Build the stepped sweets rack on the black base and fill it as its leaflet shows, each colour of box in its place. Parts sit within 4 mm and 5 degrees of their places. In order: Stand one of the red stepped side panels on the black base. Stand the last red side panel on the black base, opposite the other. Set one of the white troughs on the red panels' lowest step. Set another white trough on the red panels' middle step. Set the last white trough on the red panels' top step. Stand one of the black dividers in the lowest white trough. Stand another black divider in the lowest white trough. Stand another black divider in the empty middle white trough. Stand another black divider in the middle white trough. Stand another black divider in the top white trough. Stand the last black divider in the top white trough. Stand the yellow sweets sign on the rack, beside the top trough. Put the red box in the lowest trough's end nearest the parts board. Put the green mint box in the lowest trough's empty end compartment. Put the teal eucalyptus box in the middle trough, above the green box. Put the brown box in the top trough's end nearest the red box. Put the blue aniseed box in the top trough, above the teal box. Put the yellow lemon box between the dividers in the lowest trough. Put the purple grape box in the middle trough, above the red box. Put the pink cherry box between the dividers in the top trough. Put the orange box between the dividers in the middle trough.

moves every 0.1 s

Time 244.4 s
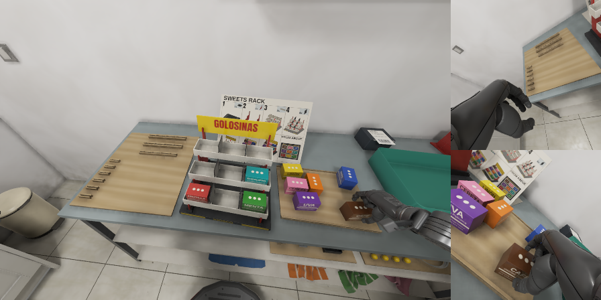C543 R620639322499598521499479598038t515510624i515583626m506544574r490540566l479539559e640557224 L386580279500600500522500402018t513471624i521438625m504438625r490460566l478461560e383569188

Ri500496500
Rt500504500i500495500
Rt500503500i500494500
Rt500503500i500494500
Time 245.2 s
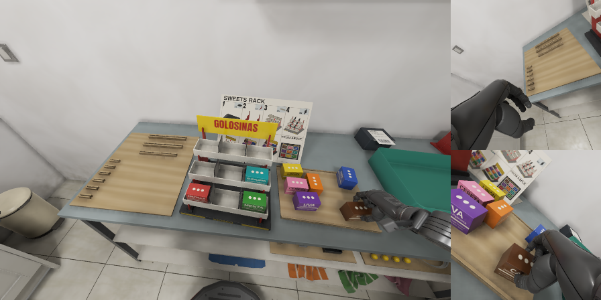C543 R620639322499598521499479598028t515517624i516575625m506544572r490540564l479539557e640557224 L386580279500600500522500402018t513471624i521438625m504438625r490460566l478461560e382569188

R500494501t502524495i502478495m500500497r500500497l501501497
R500484501m500500497r500500497l501500497
R500476501t502524495m500500497r500500497l500500498
R499474500i503478495m500500497r500501497l500500498
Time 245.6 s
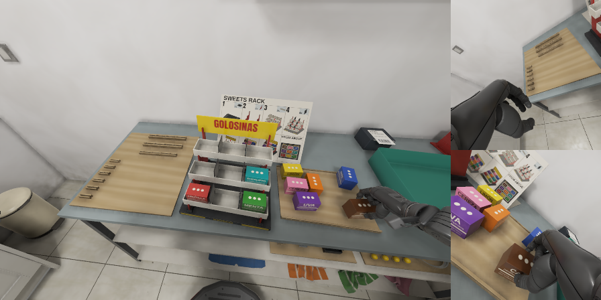C543 R620633322499598521499479598028t515517624i515575625m506544568r490540560l479539554e639557221 L386580279500600500522500402018t513471624i521438625m504438625r490460566l478461560e382569188

R499479501
Rm500500497r500501497l500501498
hold
R500500501
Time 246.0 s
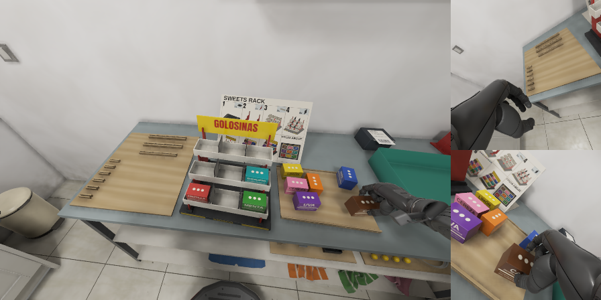C543 R620629322499598521499479598027t515517624i516575625m506544565r490541557l479540552e639556219 L386580279500600500522500402018t513471624i521438625m504438625r490460566l478461560e382569188

Rm500501498r500501499l500501499
R499497499
R498489493
R496478486r499501499l500501500e497501475
